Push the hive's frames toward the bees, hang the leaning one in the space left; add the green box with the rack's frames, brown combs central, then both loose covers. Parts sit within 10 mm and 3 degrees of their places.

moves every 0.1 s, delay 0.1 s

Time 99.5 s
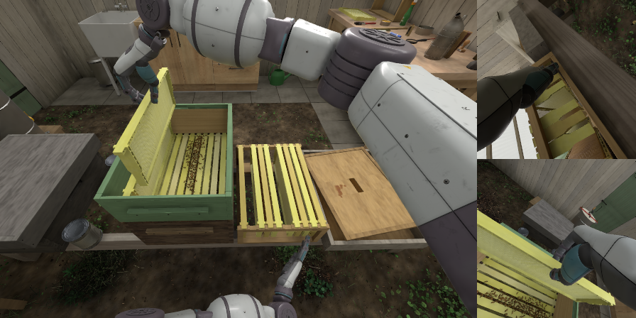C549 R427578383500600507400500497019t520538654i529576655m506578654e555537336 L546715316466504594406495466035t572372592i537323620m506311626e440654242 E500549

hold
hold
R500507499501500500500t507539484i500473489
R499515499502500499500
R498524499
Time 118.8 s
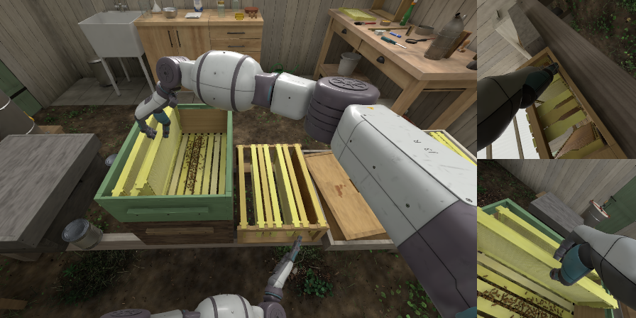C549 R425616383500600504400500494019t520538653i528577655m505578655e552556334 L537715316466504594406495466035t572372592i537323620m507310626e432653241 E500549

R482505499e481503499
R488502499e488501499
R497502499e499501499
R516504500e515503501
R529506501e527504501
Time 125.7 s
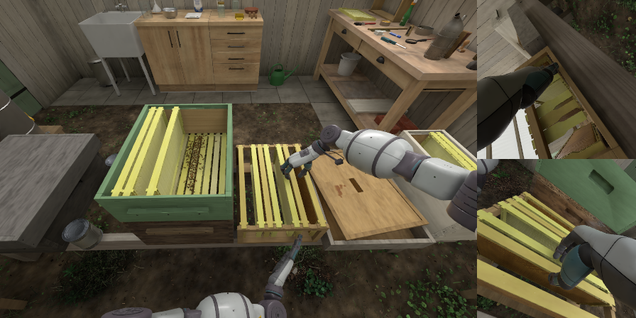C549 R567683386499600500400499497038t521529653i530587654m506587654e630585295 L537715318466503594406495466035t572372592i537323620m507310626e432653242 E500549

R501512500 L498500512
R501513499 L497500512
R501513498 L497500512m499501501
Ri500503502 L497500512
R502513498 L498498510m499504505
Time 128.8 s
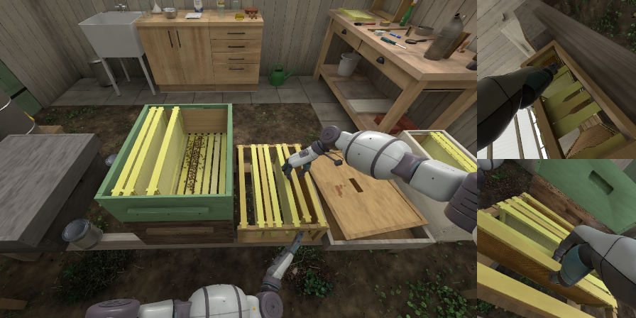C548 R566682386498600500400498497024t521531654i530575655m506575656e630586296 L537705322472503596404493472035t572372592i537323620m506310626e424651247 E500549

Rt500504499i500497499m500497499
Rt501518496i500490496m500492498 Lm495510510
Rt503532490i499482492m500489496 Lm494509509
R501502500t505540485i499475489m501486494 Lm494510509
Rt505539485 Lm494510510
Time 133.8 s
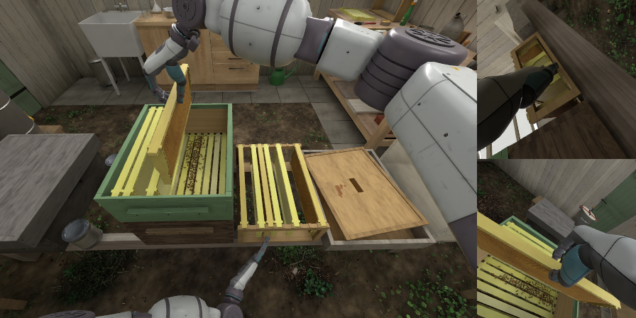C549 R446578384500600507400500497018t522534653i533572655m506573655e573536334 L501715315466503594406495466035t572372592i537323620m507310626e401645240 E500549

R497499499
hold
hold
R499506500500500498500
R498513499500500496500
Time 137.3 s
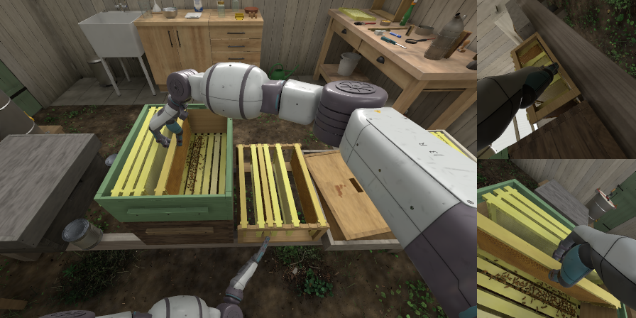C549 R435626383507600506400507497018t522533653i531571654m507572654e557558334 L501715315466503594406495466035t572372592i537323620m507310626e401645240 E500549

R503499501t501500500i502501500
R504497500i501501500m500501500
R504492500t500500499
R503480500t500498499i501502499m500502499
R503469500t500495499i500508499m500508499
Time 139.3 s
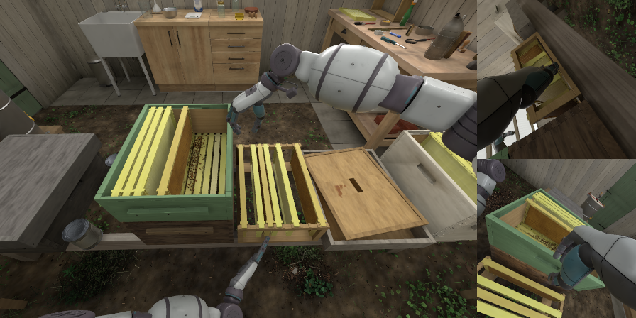C549 R510609385501600502400501497038t522529653i530588654m506588654e618553316 L501715315466503594406495467035t572372592i537323620m507310626e401645240 E500549

R544532501499500501500e522515481
R531545501e512519487
R519552500499500500500e504522491
R511556500e498525495
R508557500e496525496
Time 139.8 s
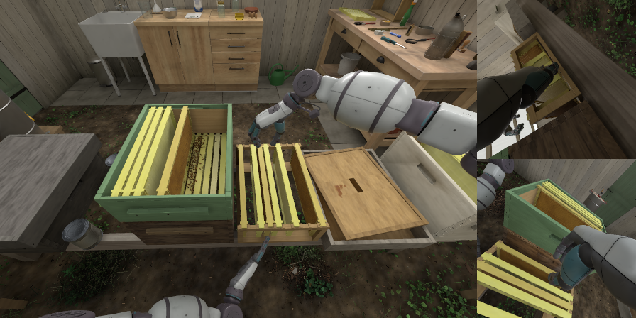C549 R527629385499600500400499497038t522529653i530588654m506588654e628561307 L501715315466503594406495467035t572372592i537323620m507310626e401645240 E500549

R507558500e495525496
R507556501e493524497
R506557500e491526497
R504558500e489527497
R502555500e488525498
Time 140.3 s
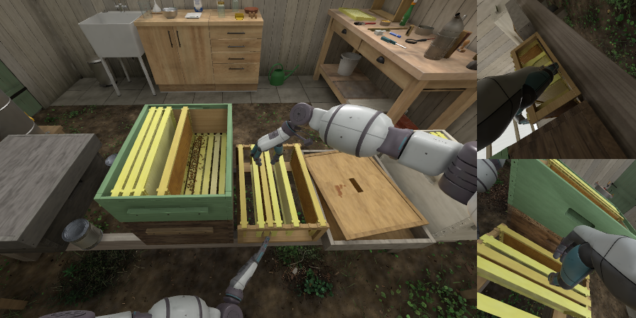C549 R530658385499600500400499497038t522529653i530588654m506588654e624574306 L501715315466504594406495466035t572372592i537323620m507310626e401645240 E500549

R501549500e488523499
R500538499e489518499
R501527500
R500513501
hold
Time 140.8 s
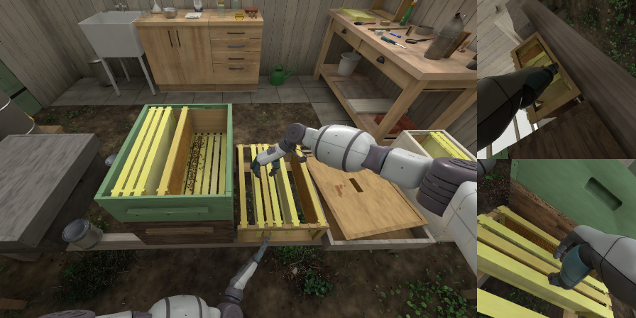C549 R531679385499600500400499497038t522529653i530588654m506588654e618585305 L501715315466503594406495466035t572372592i537323620m507310626e401645240 E500549

hold
hold
R500507502 L501500506
R501513504 L503500513
R500516503 L502500516
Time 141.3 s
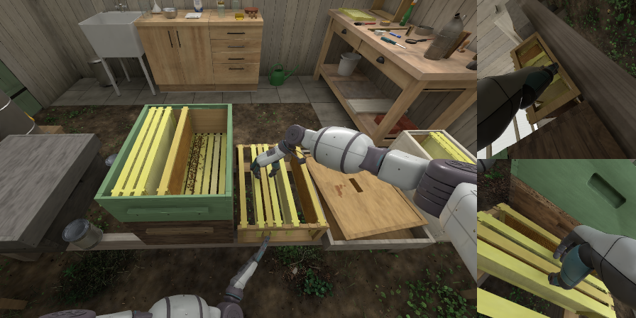C548 R531681386500600500400500498038t522529653i530588654m506588654e617586305 L501715316466503594406495466035t572372592i537323620m507310626e401645241 E500549

R500513502 L500501513
R500513499 L498501511
R501514498t498500501 L497501512m500499499
R501514498t498501501i500501501 L497500513m500501500
R501514497t498501501 L497500513
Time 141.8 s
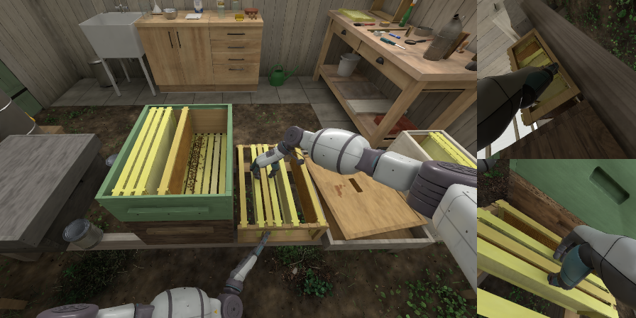C548 R531683388500600500400500498039t523528653i529586654m506587654e615589306 L501715322468503595405495468037t572372592i537323620m506308623e402644244 E500549

Rt497501500 L498498511
Ri501502501 L499495509m500503503
L500492508m500505506
Rt498502500i501503501 L499489507m498506508
L499485506m496507509
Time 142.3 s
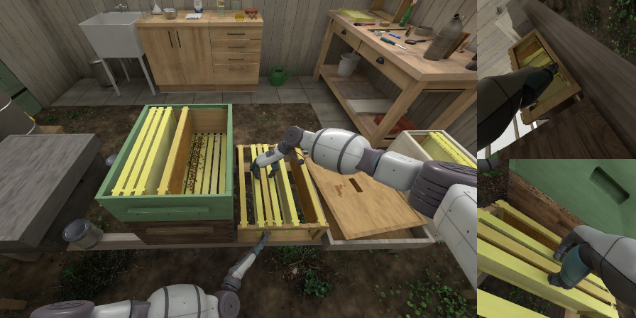C548 R531683387500600500400500498038t522528653i530586654m506587654e616588306 L501714324470503595405494470037t572372592i537323620m511307621e400643245 E500549

Rt497502500 L500483506m495506508
Ri501503501 L500484506e501501501
L500486506m493506508
R501515498 L500487505m492507509
Ri501504501 L500489505m491508510
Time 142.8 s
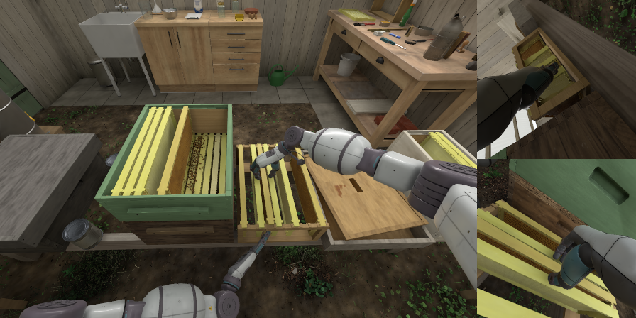C548 R531682387500600500400500498038t521528653i530586654m506587654e616588306 L501707323471504596405492471037t572372592i537323620m513308622e396641246 E500549

Lm491507509
L499496507m490507508
Rt497502500 Lm489506507
Lm488506507
Ri500504501 Lm488507507
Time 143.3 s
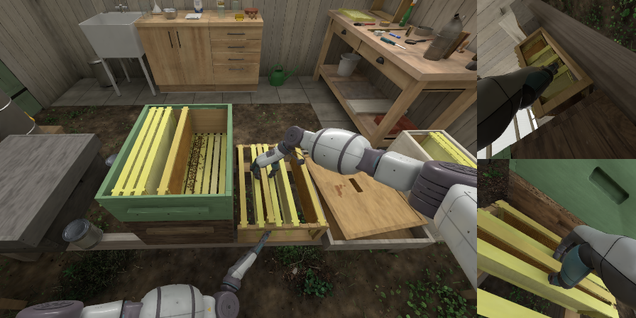C548 R531682387500600500400500498038t522529653i530587655m506587654e616588306 L501705322471503596404493471037t572372592i537323620m509308623e394641245 E500549

hold
hold
Lm493509509
Lm494511510
R500514498t499505499i500498500m500497500 Lm495511510
R500513498t500506500i500495500m500496500 Lm496510510
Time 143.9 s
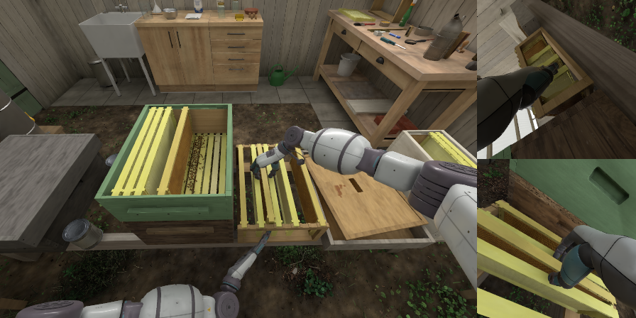C548 R531682387500600500400500498038t521529653i530587655m506587654e616588306 L501705322471503596404493472036t572372592i537323620m503309624e394640245 E500549

R500512498m500496500 Lm497511510
R501511498i500495500m500496500
R501510498t500507500i500494500m500496501 Lm497511511
R501509499i500494500m500496501 Lm497509509
R501508499t500507499i500493499m500495500 Lm497508509
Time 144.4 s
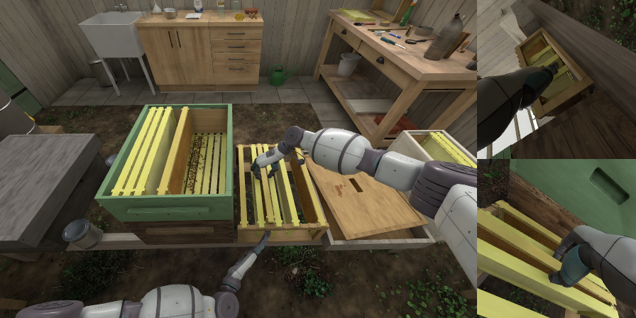C548 R531682387500600500400500498030t521532654i530583655m506581654e616588306 L501705322472503596404493472035t572372592i537323620m505311625e394640245 E500549

Rt500507499i500493499m500500499 Lm496509510
Rt500507499i500499499
Lm495510511
Rt500507500i500499500 Lm495510511
R500507499i500499500 Lm495510511
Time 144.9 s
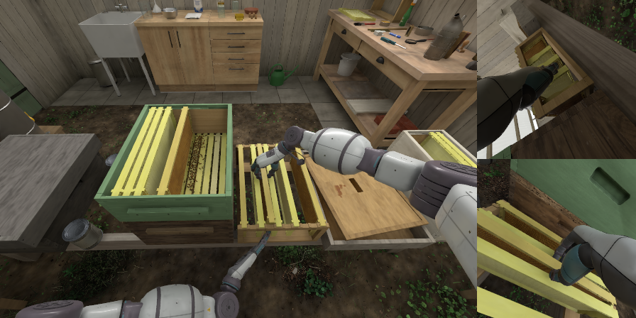C548 R531682387501600500400501498024t521537654i530580655m506581654e616588306 L501705322472503596404493472035t572372592i537323620m507310625e394640245 E500549

Rt500508499i500499500 Lm495509510
R499507499t501510497i500494498m500498499 L499498506
R499504500t503524492i500485495m500493497 L499498501
R499501500t504536486i499476492m501488496 L499499493
R499497499501500501500t505539483i499474490m501487495e505496499 L499499486
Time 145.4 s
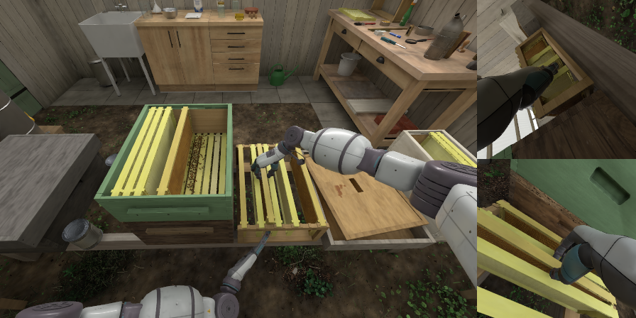C548 R531682386500600500400500498020t521540654i530580654m506581654e616588305 L501705320471503596404493471035t572372592i537323620m506312628e394640244 E500549

R500490498504500501500e511492497 L499501478m497507507
R500481497507500501500 L498503472m501500500
R500471497506500501500t505537484 L496505471m503493493
R499461497 L493506475m504492492e497500489
R500453499 L492505483m503494493
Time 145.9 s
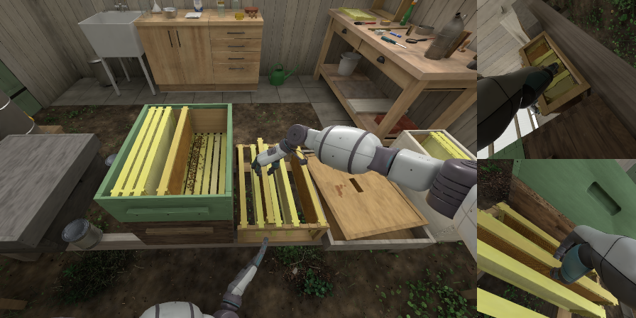C549 R531674385500600508400500498019t521541653i529580655m506580654e622584303 L499706308467504594406495467033t572372592i537323620m504314631e394642237 E500549

R499448500e513474501 L493505489
R500445500500500500500e512473502 L495504492
R499442500e511473502
R498442500e509474503
R494444500e506475504
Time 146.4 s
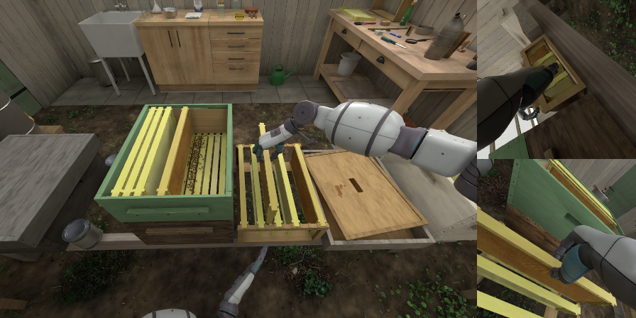C549 R531647385500600509400500498019t521541653i529580655m506580654e629572303 L497708304466503594406495467035t572372592i537323620m506310626e393642235 E500549

R492443501e504475505
R490443500e501476506
R489443500e499477507
R488443500e497476508
R487444500e496476509
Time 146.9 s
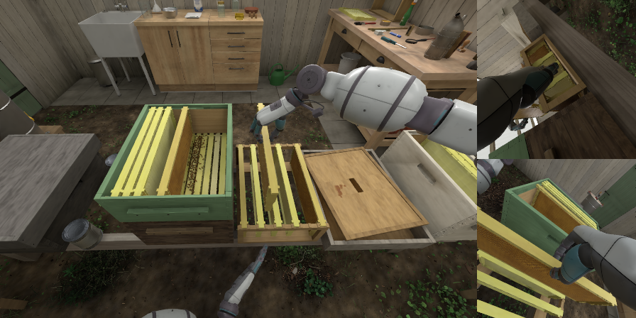C549 R526618385500600508400500497019t521541653i529580655m506580654e631559305 L497708304466503594406495466035t572372592i537323620m506310626e393642234 E500549

R487444501e495476509
R486445501e493476510
R484445501e491476510
R476449500e486477513
R467454500e479478517
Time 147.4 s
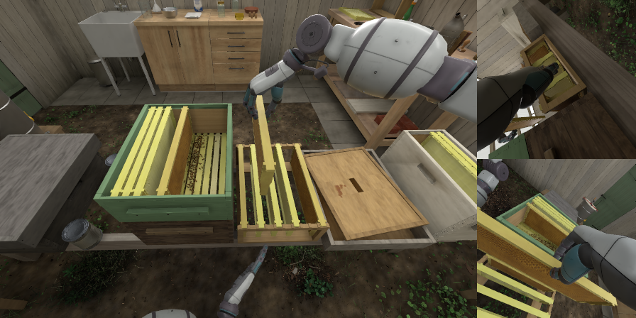C549 R519590385499600508400500497019t521541653i529580655m506580654e628547310 L497707304466503594406495466035t572372592i537323620m506310626e393642234 E500549

R458464500e473482520
R451474500e468486522
R446486499e465491522
R444494499e462494522
R444499499e462495520
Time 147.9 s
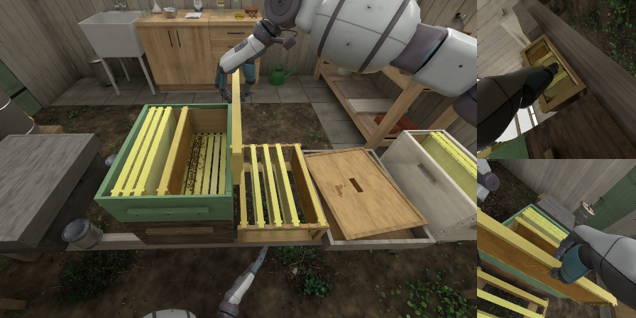C549 R495577385500600507400500497019t521541653i529580655m506580654e614538320 L497708304466503594406495466035t572372592i537323620m506310626e393642234 E500549

R444502499e460497519
R444502499e460498517
R445500499e458497516
R449501499e460498514
R455500499e464498511
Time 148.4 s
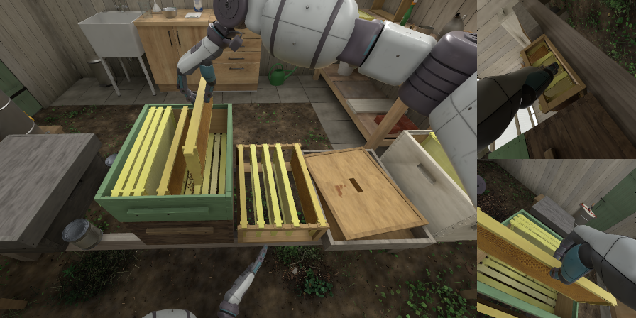C549 R467578384500600507400500497019t521541653i529580655m506580654e592537329 L497708304466503594406495466035t572372592i537323620m506310626e393642234 E500549

R465501500e471499508
R475500500e479498505
R486500499
R494499499
hold
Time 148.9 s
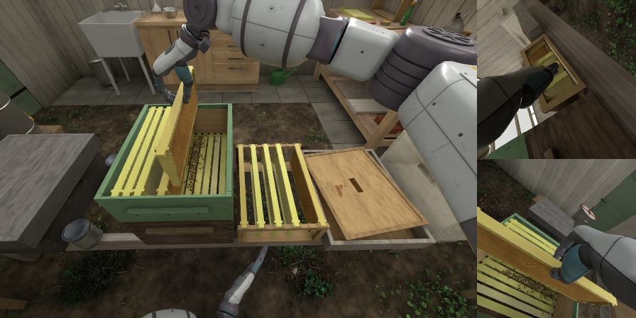C549 R452578384500600508400500497019t521541653i529580655m506580654e579536333 L497707304466503594406495466035t572372592i537323620m506310626e393642234 E500549

hold
R501506500
R501515500
R500524499500500499500t504537484
R499528500e499512500
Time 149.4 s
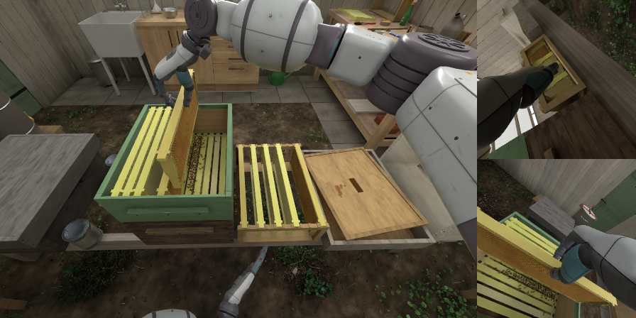C549 R452583384499600508400500497019t521541653i529580655m506580654e579538333 L497707304466504594406495466035t572372592i537323620m506310626e393642234 E500549

R496535499499500499500e496516500
R494542499e494522500
R491546499499500500500e491524500
R490546500e489524500
R486538499e486520501
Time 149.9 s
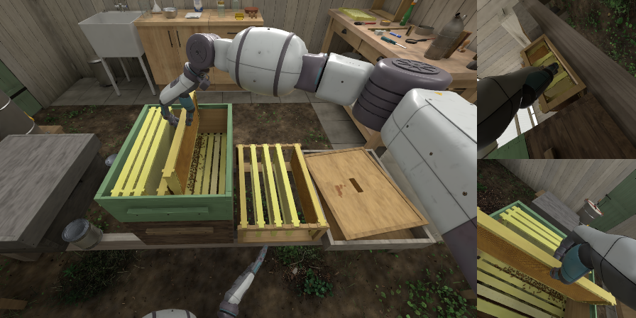C549 R450604384501600506400501497019t521541653i529580654m506580654e576547333 L497708304466504594406495466035t572372592i537323620m506310626e393642234 E500549

R483530498500500500500e483516501
R481522498e482511501
R482515499e483508501
R482511498e483505502
R482506499e483503502
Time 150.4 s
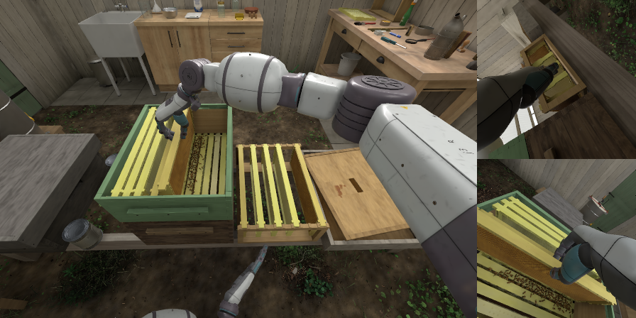C549 R441618384501600505400501497019t521541653i529580654m506580654e568555334 L497708304466504594406495466035t572372592i537323620m506310626e393642234 E500549

R487501499e488501501
R498501499e498502500
R516503500e514501499
R528506501e525504497
R524507503e519505497
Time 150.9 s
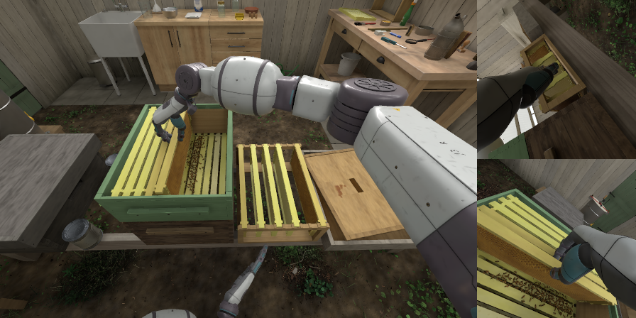C549 R441620383501600506400501497019t521541653i529579654m506580654e565557334 L497708304466504594406495466035t572372592i537323620m506310626e393642234 E500549

R510507503e506505498
R500506501e500503499
R498507498e501503499
R500505498501500500500e502502500
R501503499502500500500e502501500
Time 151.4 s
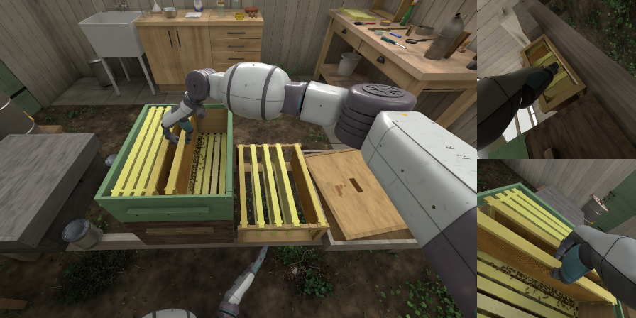C549 R445624384501600506400501497019t521541653i529580654m506580654e570559333 L497708304466504594406495466035t572372592i537323620m506310626e394642234 E500549

R501501500e501500500
hold
hold
hold
R500501500t503528489i501480493m500490496
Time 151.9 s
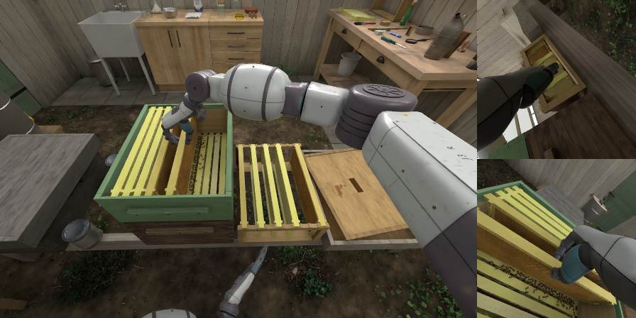C549 R445625384501600508400501497019t521541653i529580654m506580654e570559333 L497707304466503594406495466035t572372592i537323620m506310626e393642234 E500549

R501500500t501510497i500493498m500497499
R502500500t500499500i499500500m500501500
R503499500i499501500
R504497500i500501500m500501500
R504492500t500500499i500501500
R503481500t500498500i500502500m500503500
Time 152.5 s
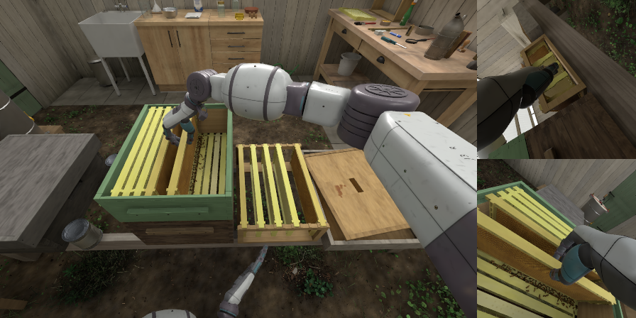C549 R446624384501600508400501497024t520538654i529582655m506583654e571559332 L497707304466504594406495466035t572372592i537323620m506310626e393642234 E500549

R504471500t500492500i500506500m500507500e506483502
R517467500499500500500t501490500i500508500m500508500e516482500
R533471500i501504500m500504500e530485496
R548482500498500501500t501497500i501500500e542493491
R555493500i501498500m500498500e547500487
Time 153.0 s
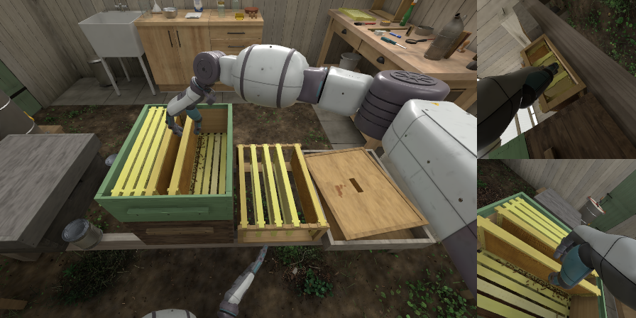C549 R455610384501600507400501497041t521529653i529589655m506590654e579552332 L497707304466503594406495466035t572372592i537323620m506310626e393642235 E500549

R558499500498500501500m500497500e547503485
R557499500498500500500e545503483
R557499500497500500500e543502482 L500500500
R557499499e541502481
R558500499498500500500e541501479
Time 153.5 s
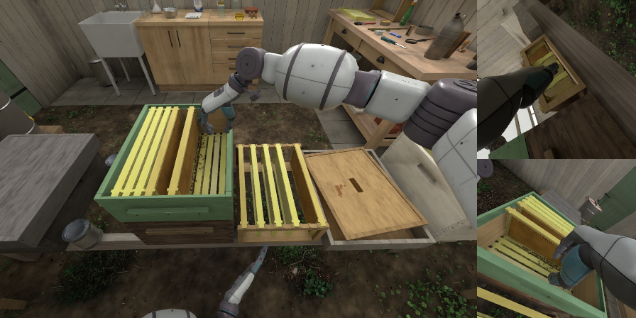C549 R484609384499600504400499497038t521529653i530587655m506587654e602553325 L497708304466504594406495466035t572372592i537323620m506310626e393642235 E500549

R558499500498500500500e538501478
R558499500497500500500e536501478
R557501500e534502477
R556507500498500500500e531504477
R554512501e528505477
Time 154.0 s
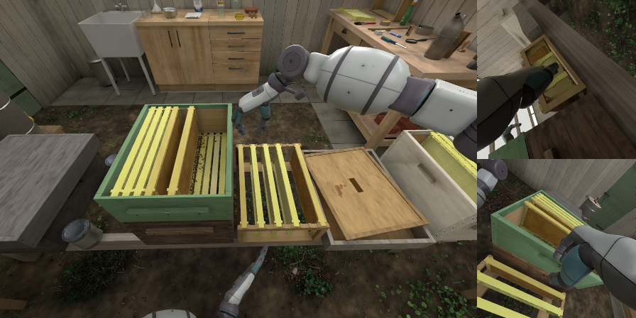C549 R514609384498600502400498497038t521529653i530587655m506587654e622554313 L497707304466504594406495466035t572372592i537323620m506310626e393642234 E500549

R552523500498500500500e525509478
R549529501e521511480
R545535501e517513481
R542537501e514513483
R541540501e512514484
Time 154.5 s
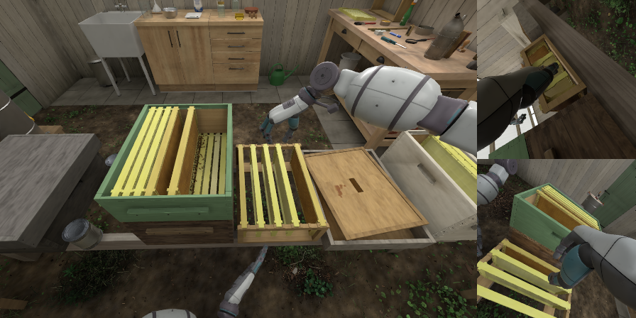C549 R539623384498600500400498497038t521529653i530587655m506587654e634559302 L497708304466503594406495466035t572372592i537323620m506310626e393642235 E500549

R541540501e511514485
R541539502e509513486
R541539501e508513487
R541540501e506513488
R541540501e504515490
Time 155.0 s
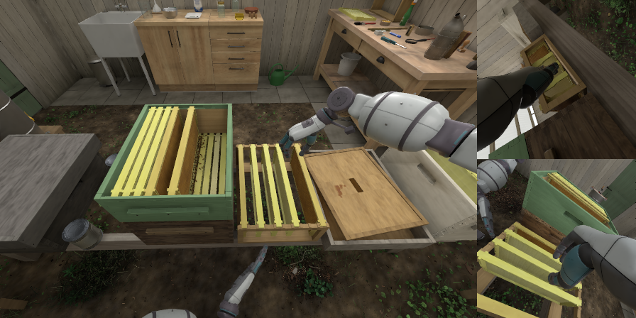C549 R560643385498600500400498498038t521529653i530587655m506587654e640566295 L497708304466504594406495466035t572372592i537323620m506310626e393642234 E500549

R541539501e503514491
R540540500e501514493
R536543501e497515496
R530546501e493518499
R520549500e489521501
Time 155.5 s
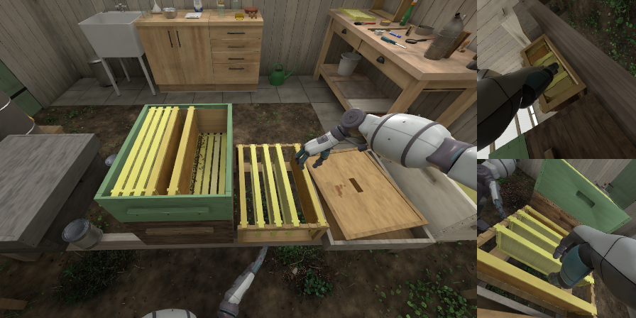C549 R580664386497600500400497498038t521529653i530587655m506587654e640573291 L497708304466503594406495466035t572372592i537323620m506310626e393642235 E500549

R512547500e487521503
R505538500
R501529500
R500520501
R499517500
